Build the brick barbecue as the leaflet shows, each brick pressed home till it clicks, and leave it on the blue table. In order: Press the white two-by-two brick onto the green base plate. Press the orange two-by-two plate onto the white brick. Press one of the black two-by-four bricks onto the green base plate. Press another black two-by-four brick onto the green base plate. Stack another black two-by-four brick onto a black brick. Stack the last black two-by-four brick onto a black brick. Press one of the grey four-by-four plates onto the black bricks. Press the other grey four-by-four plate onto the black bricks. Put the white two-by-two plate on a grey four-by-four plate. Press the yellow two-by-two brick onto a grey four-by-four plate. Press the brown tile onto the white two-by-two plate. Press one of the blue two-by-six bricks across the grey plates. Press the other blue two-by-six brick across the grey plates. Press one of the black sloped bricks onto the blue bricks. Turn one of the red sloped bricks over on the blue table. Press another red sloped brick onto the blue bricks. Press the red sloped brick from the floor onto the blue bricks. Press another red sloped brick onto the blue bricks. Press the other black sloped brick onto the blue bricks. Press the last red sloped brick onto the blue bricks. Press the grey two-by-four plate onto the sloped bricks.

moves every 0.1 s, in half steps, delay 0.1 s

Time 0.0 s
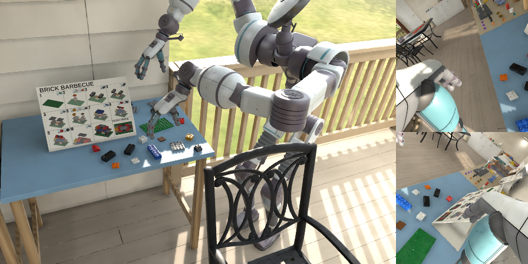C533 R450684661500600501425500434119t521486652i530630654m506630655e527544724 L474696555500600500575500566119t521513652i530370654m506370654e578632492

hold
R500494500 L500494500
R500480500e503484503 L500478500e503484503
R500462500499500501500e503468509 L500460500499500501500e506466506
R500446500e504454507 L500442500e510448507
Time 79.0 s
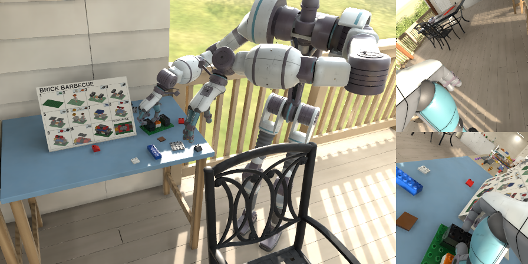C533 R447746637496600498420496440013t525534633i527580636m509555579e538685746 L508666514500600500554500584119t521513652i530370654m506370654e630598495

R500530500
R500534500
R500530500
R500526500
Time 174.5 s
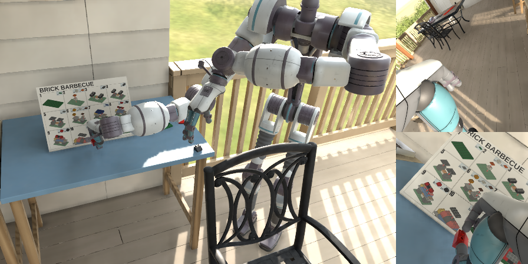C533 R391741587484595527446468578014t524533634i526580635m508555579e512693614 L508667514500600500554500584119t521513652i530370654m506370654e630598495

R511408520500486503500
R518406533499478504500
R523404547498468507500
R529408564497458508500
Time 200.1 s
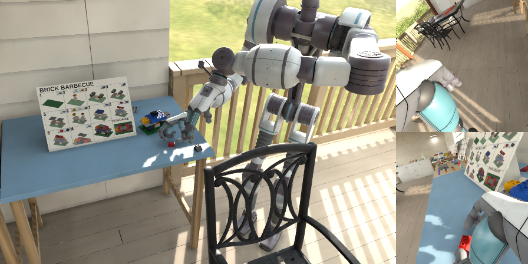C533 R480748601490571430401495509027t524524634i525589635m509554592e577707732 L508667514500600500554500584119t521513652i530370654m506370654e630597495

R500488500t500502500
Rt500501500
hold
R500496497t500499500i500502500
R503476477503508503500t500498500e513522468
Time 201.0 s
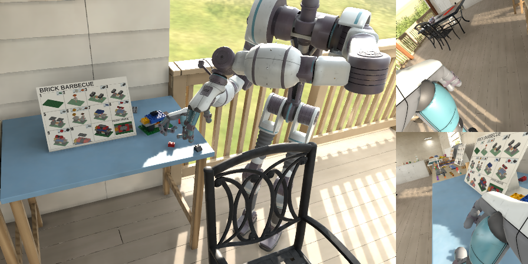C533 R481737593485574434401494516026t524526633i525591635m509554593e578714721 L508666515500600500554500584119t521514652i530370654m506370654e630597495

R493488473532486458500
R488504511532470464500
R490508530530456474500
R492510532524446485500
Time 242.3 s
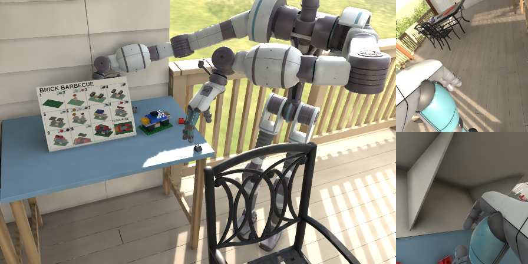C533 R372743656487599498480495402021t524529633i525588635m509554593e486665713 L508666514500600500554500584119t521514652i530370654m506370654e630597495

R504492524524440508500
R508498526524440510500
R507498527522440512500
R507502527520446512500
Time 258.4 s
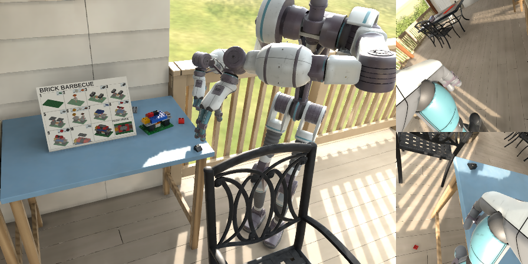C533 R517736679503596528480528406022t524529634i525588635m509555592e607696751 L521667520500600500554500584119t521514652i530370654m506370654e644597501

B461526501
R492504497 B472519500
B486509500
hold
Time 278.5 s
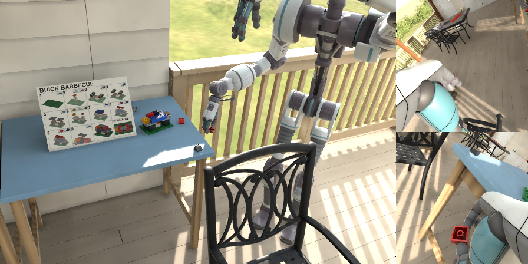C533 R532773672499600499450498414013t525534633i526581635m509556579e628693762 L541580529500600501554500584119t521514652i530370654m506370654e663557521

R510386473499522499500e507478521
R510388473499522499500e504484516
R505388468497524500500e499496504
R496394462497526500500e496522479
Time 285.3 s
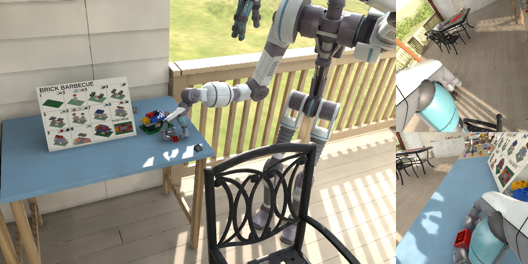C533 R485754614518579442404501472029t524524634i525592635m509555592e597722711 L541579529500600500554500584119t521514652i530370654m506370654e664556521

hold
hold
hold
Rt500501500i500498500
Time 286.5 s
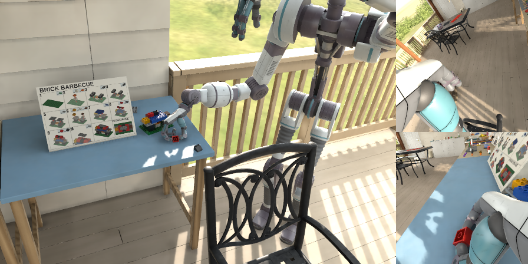C533 R485755613518579442404501472016t524532633i526582635m509555592e597722713 L541579529500600500554500584119t521514652i530370654m506370654e664556521

Rt500501499i500498499m500500496
Rt500502500i500498501m500500496
R500496500i500498500m500500496
R500490500t500502500i501497500m500500496
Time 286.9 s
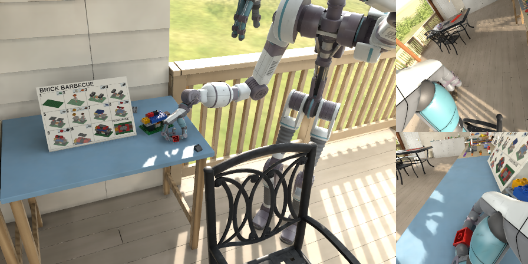C533 R485755613518579442404501472015t525532633i526580635m509555587e597722713 L541579529500600500554500584119t521514652i530370654m506370654e664556521

R500480500t500503499i501496499m500500496
R500472500
R500466500
R500468500
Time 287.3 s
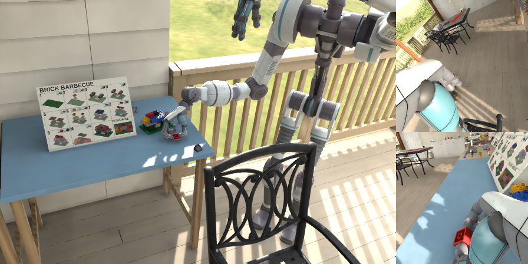C533 R485751613518579442404501472014t525533633i526581636m509554582e596721713 L541579529500600500554500584119t521514652i530370654m506370654e664556521

R500480500
hold
R499498499
hold
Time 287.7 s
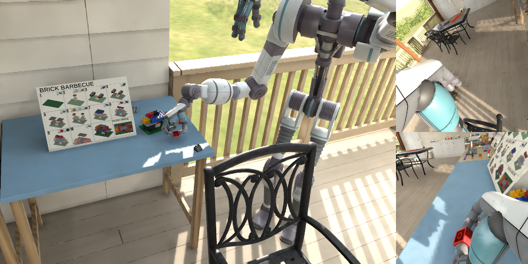C533 R485748613518579442404501472014t525533633i526581636m509554582e595721714 L541579529500600500554500584119t521514652i530370654m506370654e664556521

R500500500
hold
hold
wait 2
R500496497520496512500
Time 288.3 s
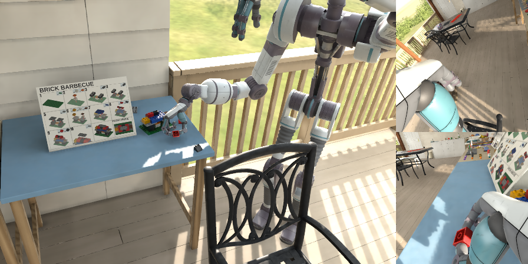C533 R485747613518579442404501472014t525533633i526581636m509554582e595721714 L541579529500600500554500584119t521514652i530370654m506370654e664556521

R501494496542490523500
R500488494555488531500i500495498
R502492493556488532500i500494498m500501499
R502492493555488531500t500503499m500501498
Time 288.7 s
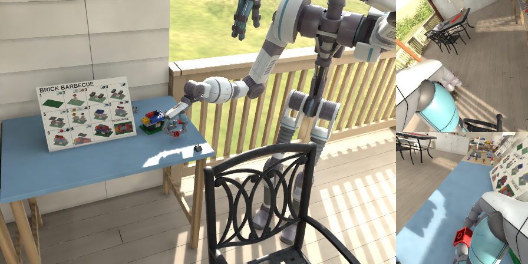C533 R484747614507594467406494465014t525533633i526580636m509555582e591720714 L541579529500600500554500584119t521514652i530370654m506370654e664556521

R502496493556488529500i501493497m500501497
R502496493556488529500t500504498i501492497
R503496492556488529500t500505498
R503498494555488531500
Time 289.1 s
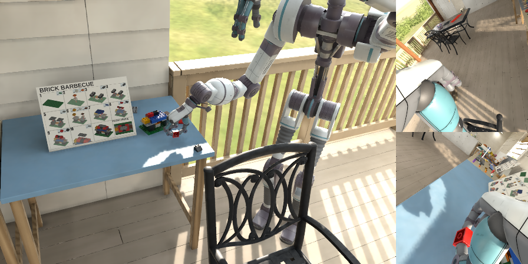C533 R484746614487599504412490454014t525533633i526580636m509556579e584719712 L541579529500600500554500584119t521514652i530370654m506370654e664556521

R503500494555488531500
R503502494556488529500
R503504494556488529500
R503508497556488529500
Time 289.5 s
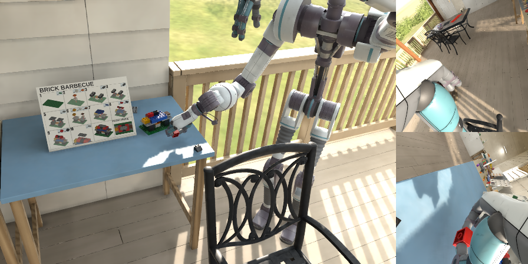C533 R483745615464585539418492443014t525534633i526580636m509556579e577718709 L541579529500600500554500584119t521514652i530370654m506370654e664556521

R503512497553488529500
R503518497546490525500
R501524499535492519500t500503498i501493497
R500528500518494510500t500504498i501492497
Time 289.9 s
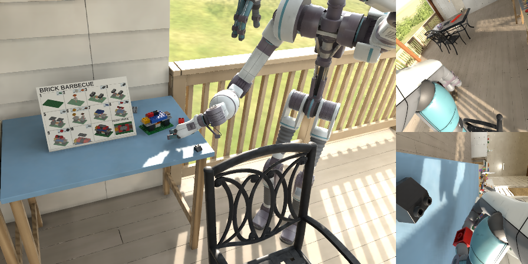C533 R483747615446559560424498435014t525534633i526580636m509556579e571717707 L541579529500600500554500584119t521514652i530370654m506370654e664556521

R500528500506498503500t500502499i501494498
R500516500t500501499i501495498
Rt500500499m500500501
Rt500501499
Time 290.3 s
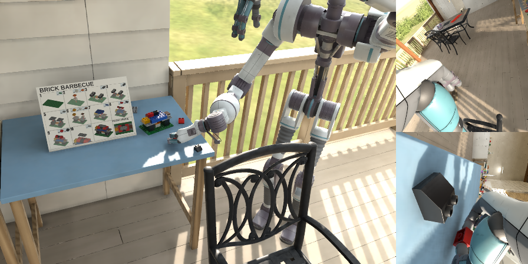C533 R482751615443554563425499434014t525533633i526580636m509556579e571717706 L541579529500600500554500584119t521514652i530370654m506370654e664556521

R500502500m500500502
hold
hold
Rt500501499i500498499
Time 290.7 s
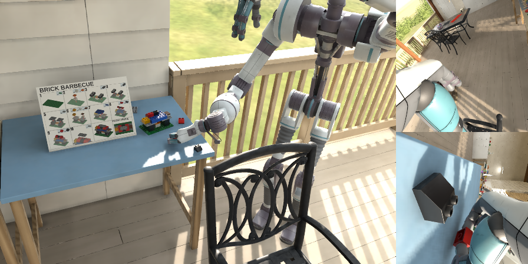C533 R483751615444554562425499433015t525533633i526581636m509556581e571717706 L541579529500600500554500584119t521514652i530370654m506370654e664556521

R500500500t500499500i500499500m500500499
Ri500501500
Rt500499500
Rt500499500i500501500
Rt500498500i500501500
Rt500494500i499505499m500500501
Rt500494500i499508499m500499506
Rt499497500i499506500m500498509
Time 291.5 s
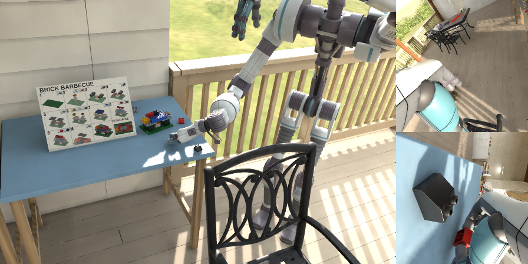C533 R483751615444554562425499433020t525529633i525583636m509556580e571717706 L541579529500600500554500584119t521514652i530370654m506370654e664556521

Rt500501500m500499509
R500490500t500502500m500500506
R500470500
R500454500m500500502
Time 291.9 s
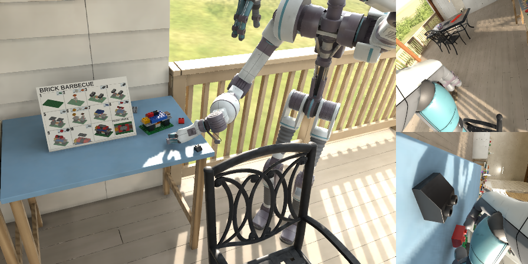C533 R483750615444554562425499433024t524527633i525589635m509554591e571717706 L541579529500600500554500584119t521514652i530370654m506370654e664556521

R500450500
R499462501e486494503
R499480501
hold
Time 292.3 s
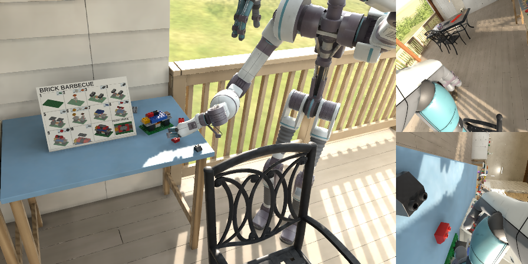C533 R483741615443554562426499433024t524527633i525589635m509554593e569716706 L541579529500600500554500584119t521514652i530370654m506370654e664556521

R500500500
hold
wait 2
R499498499
hold
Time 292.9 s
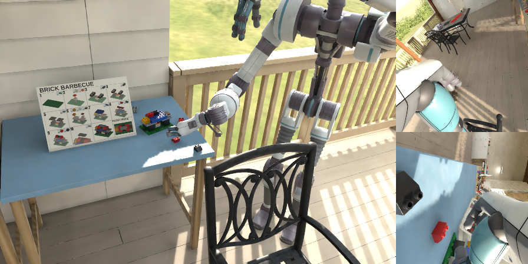C533 R483740615444554562425499433024t524527633i525589635m509554593e568716707 L541579529500600500554500584119t521514652i530370654m506370654e664556521

hold
hold
R500500500482496490500t499501500i500498500
R500500500464492477500t500502499i501497499
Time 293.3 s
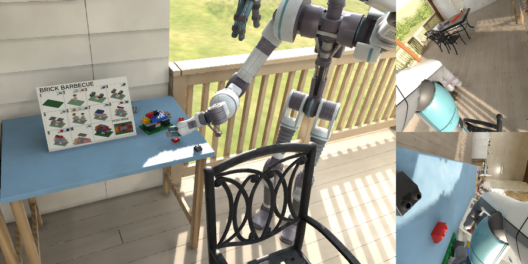C533 R482740615444554562425499433024t524527633i525589635m509554593e568716706 L541579529500600500554500584119t521514652i530370654m506370654e664556521

R503496503451488469500t500501500i500499500
R503498503448488469500
R501500504447488468500
R500502503447488468500e513480565
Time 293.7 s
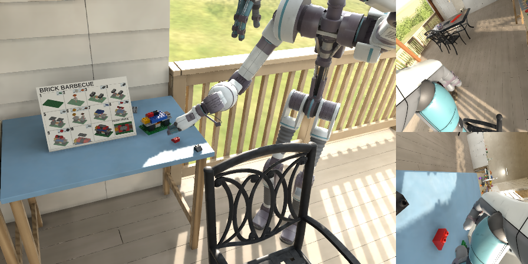C533 R483741614453579540429492430022t524528633i525588635m509554593e572715715 L541579529500600500554500584119t521514652i530370654m506370654e664556521

R497502503445488469500
R497504503445488469500
R499506504450490471500
R499504504459492475500
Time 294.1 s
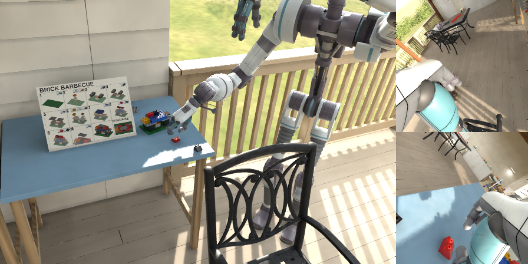C533 R484743613470595504432482429022t524528633i525588635m509554593e574710727 L541579529500600500554500584119t521514652i530370654m506370654e664556521

R499502504475494485500
hold
hold
R501502499499500499500
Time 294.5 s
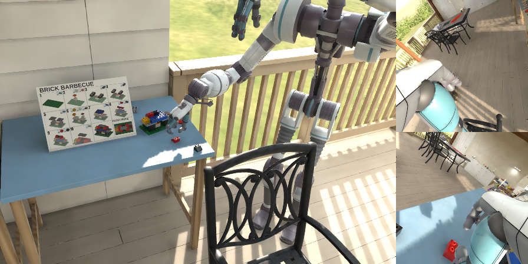C533 R484743613482597485432476430022t524528633i525588635m509554593e574707734 L541579529500600500554500584119t521514652i530370654m506370654e664556521

L500500500
hold
R499504501
R500516500
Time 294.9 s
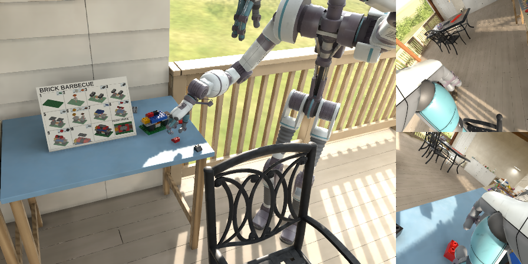C533 R484743613482597484432476430022t524528633i525588635m509554593e574707734 L541579529500600500554500584119t521514652i530370654m506370654e664556521

R500530500
R500538500
R500538500
R501532501
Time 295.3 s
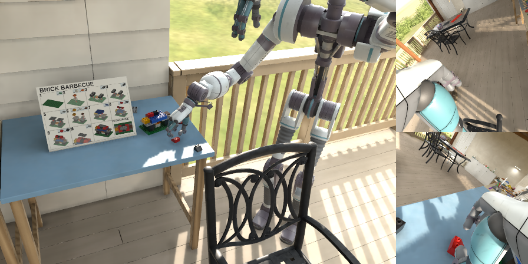C533 R484748613482597484432477430022t524528633i525588635m509554593e575708734 L541579529500600500554500584119t521514652i530370654m506370654e664556521

R500524500
R500514500
hold
hold
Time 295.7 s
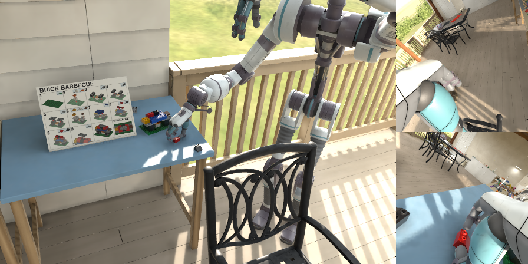C533 R484754613482597484432477430022t524528633i525588635m509554593e576709733 L541579529500600500554500584119t521514652i530370654m506370654e664556521

hold
Rt500503500i501496500
Rt500504500i501495500
R499500501t500504500i501495500
Rt500503500i500496500
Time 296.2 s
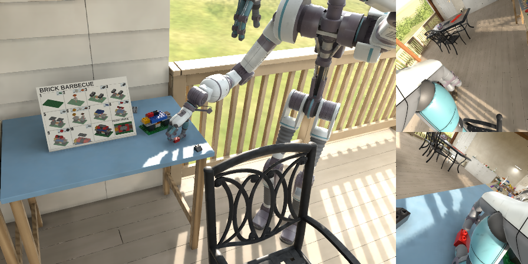C533 R484754613482597485432477430017t524531633i526584635m509554593e576709733 L541579529500600500554500584119t521514652i530370654m506370654e664556521

Rt500501500i500499500
Rt500499499i500498499m500500499
Rt500501499i500497498m500500496
hold
R500498500t500503499i500496499m500500496
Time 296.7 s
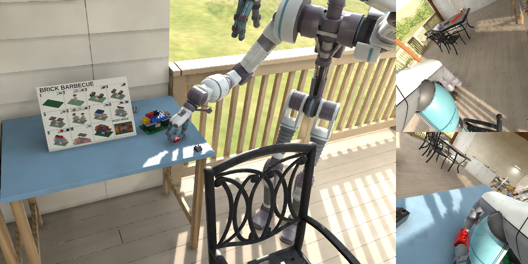C533 R484754613482597484432477430016t524531633i526582635m509554591e576708733 L541579529500600500554500584119t521514652i530370654m506370654e664556521

R500494500m500500496
R500486500t500503499m500500496
R500476500m500500496
R500468500m500500496
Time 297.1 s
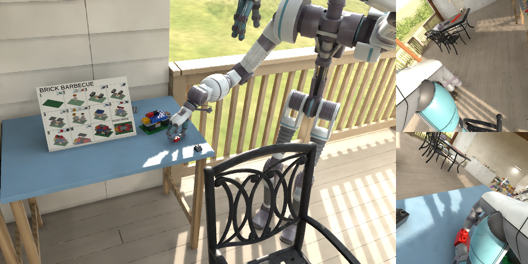C533 R484752613482597484432476430015t524532633i526581635m509554586e576708733 L541579529500600500554500584119t521514652i530370654m506370654e664556521

R500466500
R500474500m500501498
R500488500
hold
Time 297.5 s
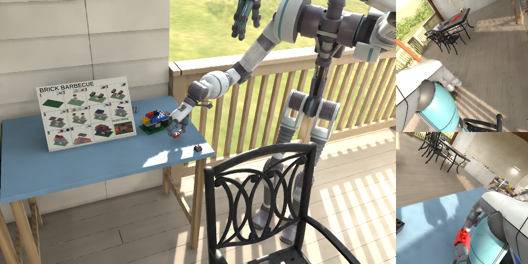C533 R484746613482597484432476430015t524533634i526581635m509554582e575707734 L541579529500600500554500584119t521514652i530370654m506370654e664556522

hold
hold
R487482524500502497500
R472466549500504497500
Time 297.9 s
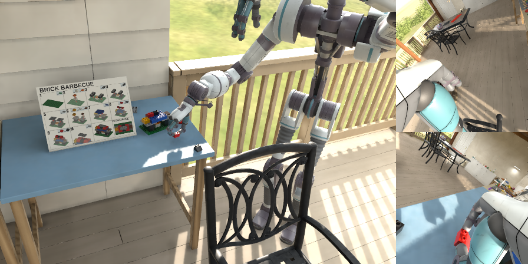C533 R484746613483597484432477430015t524533634i526581635m509555581e574707734 L541579529500600500554500584119t521514652i530370654m506370654e664556521

R461452569501504499500
R459450573503504497500
R456448576503506497500
R455450577501506496500
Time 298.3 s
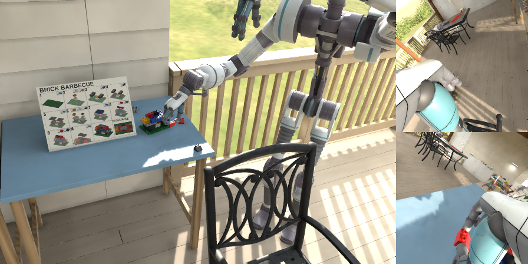C533 R476736627484598486429479432015t524533634i526581635m509555581e570700743 L541579529500600500554500584119t521514652i530370654m506370654e664556521

R455456580501504496500
R453464584504504496500
R453478584504506496500
R456492576
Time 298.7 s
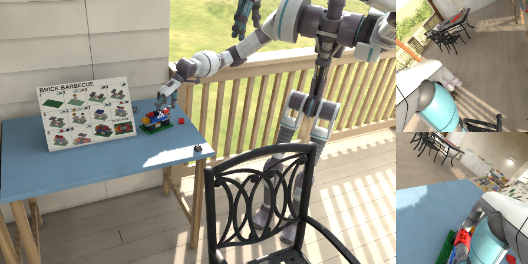C533 R467728643486598488427482435015t524533634i526581635m509555581e566690753 L541579529500600500554500584119t521514652i530370654m506370654e664556521

R471512550
R487526524
R496522507
R500510500
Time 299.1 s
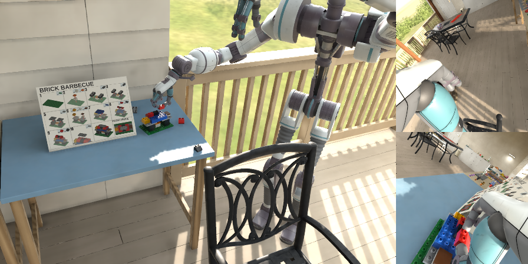C533 R462730653487598489426483436015t524533634i526581635m509555581e566686758 L541579529500600500554500584119t521514652i530370654m506370654e664556521

R499500499500502500500
R500500500
hold
R500502500
R499508499503500500500
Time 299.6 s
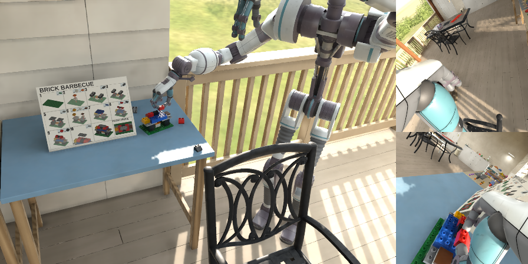C533 R461731652487598489425483436015t524533634i526581635m509555581e567686757 L541579529500600500554500584119t521514652i530370654m506370654e664556521

R496512496504502501500
R496510496
R496506496
R497504497
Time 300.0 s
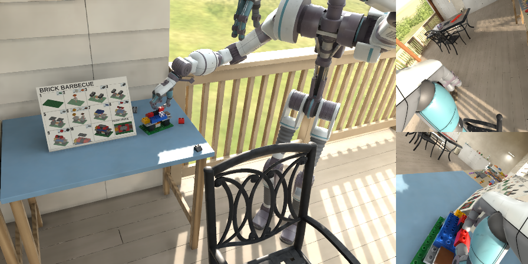C533 R461732652486599491425483436015t524533634i526581635m509555581e566687756 L541579529500600500554500584119t521514652i530370654m506370654e664556521

R499504499
hold
hold
hold
Rt500501499i500499500
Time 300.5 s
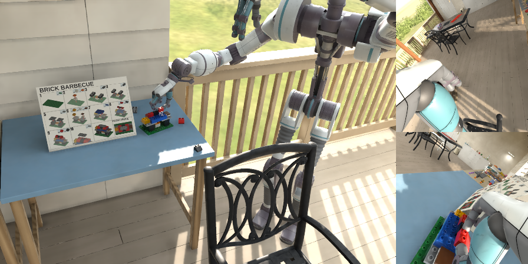C533 R460733652486599491425483437015t524533634i526581635m509555581e566688756 L541579529500600500554500584119t521514652i530370654m506370654e664556521

Rt500500499i500500501
Rt500499500i500501500
Rt500499500
Rt500499500i500502500
Rt500498500
